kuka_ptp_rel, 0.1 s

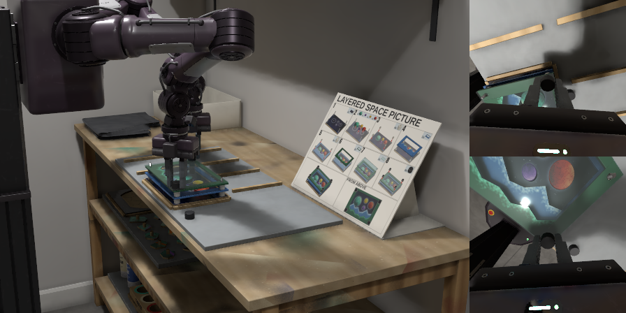R joints 94 32 -119 128 -66 -13 -44, 302 -108 80, 0 0 -100, 73 -68 0, 24. L joints 98 28 -120 105 -63 0 56, 429 108 82, 0 0 -100, 94 -33 0, 24. Torso joints 787. Base. Camera -224 -1583 609, 41 87 -28, 91 -42 0

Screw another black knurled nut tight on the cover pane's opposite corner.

R: PTP_REL {A1 -1.12, A2 0.66, A3 1.21, A4 -0.13, A5 -0.91, A6 -0.24, A7 12.19}
R: GRIP(0.0)
L: PTP_REL {A1 1.46, A2 -0.75, A3 -1.87, A4 0.29, A5 1.61, A6 0.86, A7 -11.34}
L: GRIP(0.5)
